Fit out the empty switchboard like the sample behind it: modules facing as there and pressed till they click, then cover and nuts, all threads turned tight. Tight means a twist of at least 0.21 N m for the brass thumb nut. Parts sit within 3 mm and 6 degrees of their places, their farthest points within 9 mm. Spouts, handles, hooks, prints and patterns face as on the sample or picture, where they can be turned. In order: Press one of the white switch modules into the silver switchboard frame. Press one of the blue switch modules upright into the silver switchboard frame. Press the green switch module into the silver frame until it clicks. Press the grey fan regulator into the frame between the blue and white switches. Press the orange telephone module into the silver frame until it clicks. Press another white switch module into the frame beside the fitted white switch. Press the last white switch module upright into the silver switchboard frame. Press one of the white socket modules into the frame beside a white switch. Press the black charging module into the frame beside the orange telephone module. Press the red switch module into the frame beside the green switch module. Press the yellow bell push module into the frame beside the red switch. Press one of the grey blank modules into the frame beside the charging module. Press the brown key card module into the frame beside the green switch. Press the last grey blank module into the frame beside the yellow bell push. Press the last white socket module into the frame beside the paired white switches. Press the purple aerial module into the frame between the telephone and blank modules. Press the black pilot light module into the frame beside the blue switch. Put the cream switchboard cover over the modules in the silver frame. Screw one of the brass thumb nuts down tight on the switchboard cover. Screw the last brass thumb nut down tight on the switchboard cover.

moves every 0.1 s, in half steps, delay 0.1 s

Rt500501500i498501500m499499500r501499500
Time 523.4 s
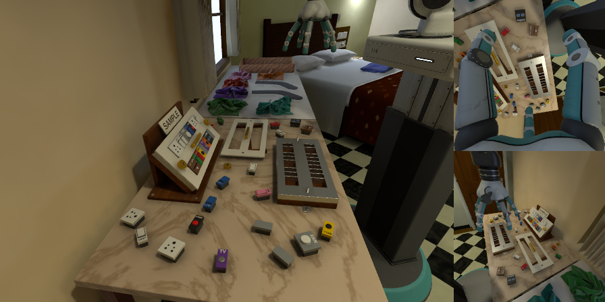C530 R575530494500600500519500402158t500410647i585472647m553573647r447573647l415472647e645406454

Rt500505501i494502501m496495501r504495501
Rt500508502i480506506m488483506r512483506
Rt500508502i480506505m488483505r512483505
Rt500507501i480507504m488483504r512483504
Rt500506501i480507502m488483502r512483502
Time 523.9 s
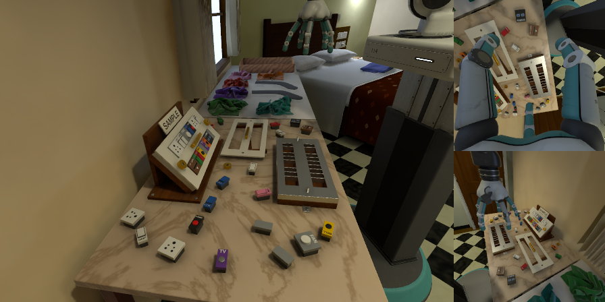C530 R575530494500600500519500402138t500418648i570477651m543560651r457560651l415472647e645406454

Rt500506500i480507500m488483500r512483500
Rt500507500i480506499m488483499r512483499
Rt500507500i480506498m489485499r511485499
Rt500509499i481506496m491487499r509487499
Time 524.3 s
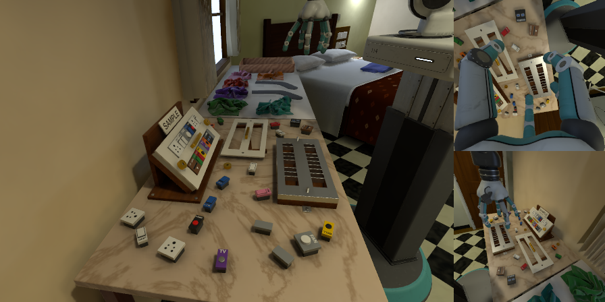C530 R575530494500600500519500402099t500426649i546485652m529540652r471540652l415472647e645406454

Rt500511498i481506495m491488499r509488499
Rt500510498i482506494m491488498r509488498
Ri482506492m491488497r509488497
Rt500502499i483506491m493491497r507491497l502501500
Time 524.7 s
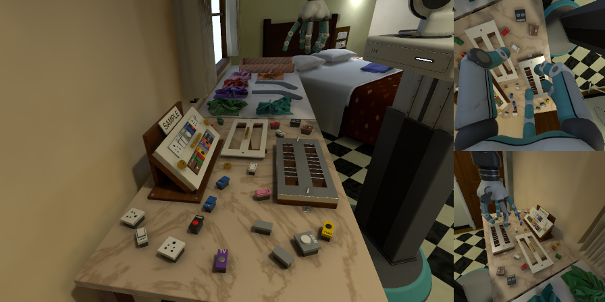C530 R575530494500600500519500402065t500439647i523492647m518524651r482524651l415472647e645406454

Ri484505490m493491496r507491496l506502501
Ri485505489l520506506
Ri486505488l520506505
Ri487504487l520507504
